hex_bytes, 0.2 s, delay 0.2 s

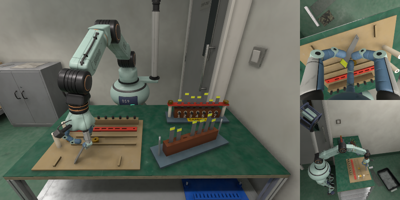R -257 396 391, -12 99 -3, -70 -7 71, 17, tips 0 -19 132, 11 6 130, -15 11 132. Base. Camera 493, 0 47 88, 100 0 0

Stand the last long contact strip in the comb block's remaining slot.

800800800800800800FC0800800800800800800800800800800800800
